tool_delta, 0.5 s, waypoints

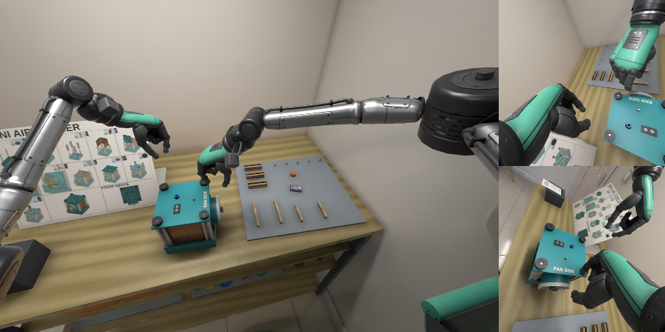R -94 413 382, 0 100 0, -97 0 24, 22, tips 15 20 124, 16 71 125, 6 44 74, -10 40 66, -21 39 59. L -252 350 440, 15 98 -12, -60 -1 -80, 6, tips 15 -32 124, 16 -63 125, 7 -43 74, -9 -40 66, -22 -39 59. Base. Head -14 41. Camera 610, 0 68 74, 100 -1 0

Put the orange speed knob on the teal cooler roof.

R403421529501500535499t499500500i499500500m500500501r500500500l500500500 L498499498501498499501t500500500i500500500m499500500r500500500l501500499 B500500500 E500500
